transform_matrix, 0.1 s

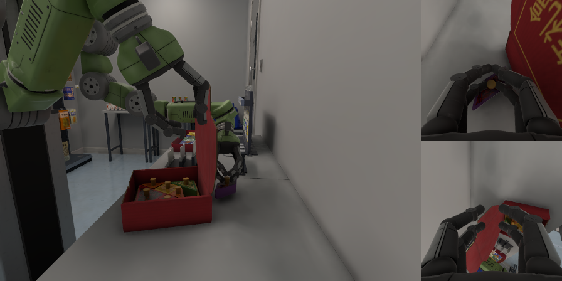R 541 -210 1029, 37 38 -85, -80 -33 -50, 24, tips 18 -20 146, 18 20 147, -18 20 147, -18 -20 146. L 579 50 833, 15 -74 -66, -98 -20 0, 0, tips 18 6 146, 18 -7 146, -18 -14 147, -18 13 147. Base. Camera 654 -579 1083, -19 96 -23, 98 20 1
right matrix: 0.468 -0.801 0.374 0.541 -0.866 -0.331 0.375 -0.210 -0.177 -0.499 -0.848 1.029; gripper: 0.024; thumb: 0.018 -0.020 0.146; index: 0.018 0.020 0.147; middle: -0.018 0.020 0.147; ring: -0.018 -0.020 0.146
left matrix: 0.134 -0.979 0.150 0.579 -0.642 -0.202 -0.740 0.050 0.755 0.003 -0.656 0.833; gripper: 0.000; thumb: 0.018 0.006 0.146; index: 0.018 -0.007 0.146; middle: -0.018 -0.014 0.147; ring: -0.018 0.013 0.147
base: 0.000 0.000 0.000

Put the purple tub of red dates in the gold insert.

right matrix: 0.468 -0.801 0.374 0.540 -0.866 -0.331 0.375 -0.210 -0.177 -0.499 -0.848 1.029; index: 0.018 0.020 0.146; middle: -0.018 0.021 0.147
left matrix: 0.206 -0.948 0.245 0.605 -0.621 -0.319 -0.716 0.062 0.756 -0.005 -0.654 0.842; thumb: 0.018 0.003 0.145; index: 0.018 -0.002 0.144; middle: -0.018 -0.008 0.145; ring: -0.018 0.007 0.145
